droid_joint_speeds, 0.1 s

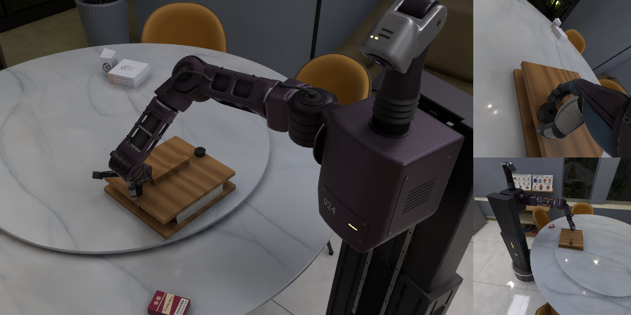R joints 82 75 -129 80 67 -71 143, 309 -565 89, -1 0 -100, -56 -83 0, 46, tips 12 9 104, 21 68 105, 6 68 105, -9 34 50, -18 34 45. Torso joints 758. Base. Camera 625 413 1020, -43 -65 -63, -84 54 2

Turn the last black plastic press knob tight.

[-0.30, 0.57, 0.23, 0.68, -1.45, 0.77, -0.89, 0.45, -0.005, 0.016, 0.000, 0.000, 0.000, 0.000, 0.000, 0.000, 0.000, 0.002, -0.013, 0.006, -0.010, 0.004, 0.002, -0.002, 0.000, 0.000, 0.00]
